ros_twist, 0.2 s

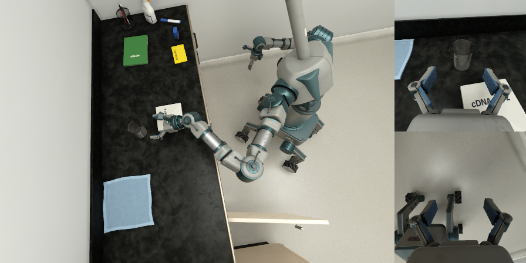R 429 -219 422, 0 0 -100, 0 -100 0, 96. L 566 639 830, 75 50 -42, 55 -84 -2, 96. Base. Camera 138 752 1762, 24 -22 -95, -82 -57 -8

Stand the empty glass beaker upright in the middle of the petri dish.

right_twist: {linear: {x: 0.000, y: 0.000, z: 0.000}, angular: {x: 0.00, y: 0.00, z: 0.00}}
right_gripper: {position: 0.096}
left_twist: {linear: {x: 0.040, y: 0.021, z: -0.031}, angular: {x: 0.00, y: 0.00, z: 0.00}}
left_gripper: {position: 0.096}
cmd_vel: {linear: {x: 0.000, y: 0.000}, angular: {z: 0.00}}
